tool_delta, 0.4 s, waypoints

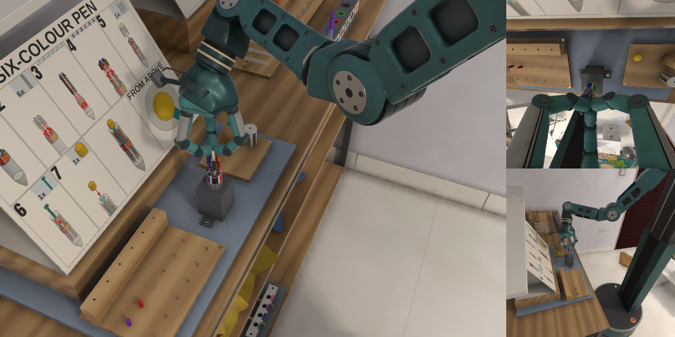R -66 611 615, 2 98 -18, 81 9 58, 2, tips 0 -9 136, 8 5 137, -7 4 137. Base. Camera 760, 0 73 69, 100 0 0

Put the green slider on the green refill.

R500500500500500500507t500496500i503501500m497501500 B500500500
